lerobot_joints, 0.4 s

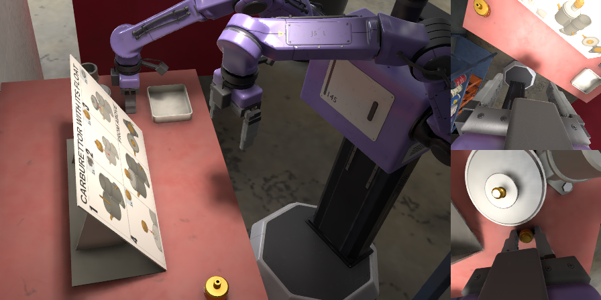R joints 131 -6 -35 91 54 -62 -3, 516 -423 12, 0 0 -100, -43 -90 0, 36. L joints 153 -11 35 69 24 -100 67, 490 -25 247, 0 0 -100, 0 -100 0, 94. Torso joints 673. Base. Camera 984 522 947, -46 -52 -72, -81 58 10
{"right_j1.pos": 131.2, "right_j2.pos": -5.8, "right_j3.pos": -34.9, "right_j4.pos": 91.4, "right_j5.pos": 53.8, "right_j6.pos": -62.5, "right_j7.pos": -2.6, "right_grip.pos": 38, "left_j1.pos": 153.1, "left_j2.pos": -11.4, "left_j3.pos": 34.8, "left_j4.pos": 68.8, "left_j5.pos": 24.1, "left_j6.pos": -99.7, "left_j7.pos": 67.3, "left_grip.pos": 100, "t1.pos": 672.9, "forward.pos": 0.0, "left.pos": 0.0, "turn_left.pos": 0.0}

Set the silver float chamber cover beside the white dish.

{"right_j1.pos": 135.5, "right_j2.pos": -6.7, "right_j3.pos": -36.0, "right_j4.pos": 90.9, "right_j5.pos": 52.8, "right_j6.pos": -68.0, "right_j7.pos": 0.8, "right_grip.pos": 38, "left_j1.pos": 153.1, "left_j2.pos": -11.4, "left_j3.pos": 34.8, "left_j4.pos": 68.8, "left_j5.pos": 24.1, "left_j6.pos": -99.7, "left_j7.pos": 67.3, "left_grip.pos": 100, "t1.pos": 673.0, "forward.pos": 0.0, "left.pos": 0.0, "turn_left.pos": 0.0}
